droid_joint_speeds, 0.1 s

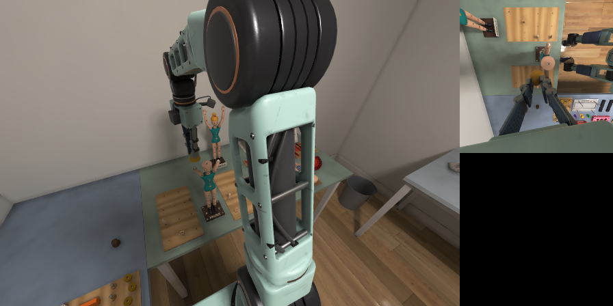R joints 3 14 6 95 -1 71 78, 489 24 375, -1 2 -100, -96 -27 0, 20. Torso joints 360. Base. Camera -2 100 766, 70 -32 -64, -41 -91 0

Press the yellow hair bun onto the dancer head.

[0.09, -0.23, -0.16, -0.10, 0.05, 0.36, 0.44, 1.00, 0.000, 0.000, 0.000, 0.00]
